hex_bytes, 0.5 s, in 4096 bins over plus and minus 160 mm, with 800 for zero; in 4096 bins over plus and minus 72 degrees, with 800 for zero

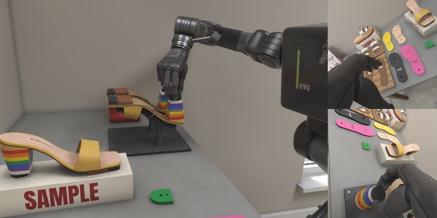R 37 178 810, -1 100 -2, -46 -2 -89, 28, tips 16 25 124, 23 69 125, 6 68 125, -10 40 60, -21 39 54. L 272 28 382, 0 100 0, 94 0 33, 96, tips 15 12 123, 21 -106 124, 4 -106 125, -13 -107 122, -28 -104 102. Base. Camera 343, 0 27 96, 100 -1 0

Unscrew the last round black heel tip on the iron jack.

8047FA80580781A29DDC67F17B381280A82D8087FF82780480180B7F17F880E7E17FF7FC802800800800000800800800800800800800800800800800800800800800800800800
